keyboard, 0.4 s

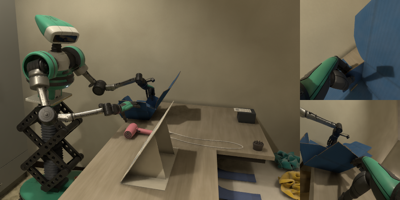R -102 574 1739, 44 74 51, 50 -67 55, 96, tips 15 -12 123, 21 105 124, 4 106 126, -12 107 121, -28 103 103. L 38 582 2137, 24 97 0, -45 11 -89, 0, tips 17 -41 123, 21 -55 126, 4 -49 124, -12 -47 122, -28 -49 109. Base. Camera 1462, 1 27 96, 100 -3 0

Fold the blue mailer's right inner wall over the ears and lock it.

R> d6 r16 w56 k4 e3 j3 x1 L> a11 f6 w2 l2
